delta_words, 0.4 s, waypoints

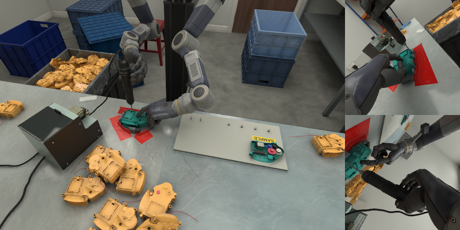R -160 427 602, -39 7 -92, 92 0 -39, 33, tips 14 23 124, 21 71 126, 3 72 125, -12 73 121, -28 69 109. L -77 592 544, -37 93 1, 93 37 -3, 0, tips 32 -78 95, 29 -110 121, 5 -40 64, -10 -37 59, -22 -37 54. Base. Camera 611, 0 71 70, 100 0 0

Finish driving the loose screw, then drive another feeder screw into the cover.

R right 1 up 4 near 1 tipaway 0 close 13t506511498i500497499m500497499r500498500l500500500 L right 1 down 7 away 1 tipright 2t501500500i499513503m500500500r500500500l500500500 B500500500
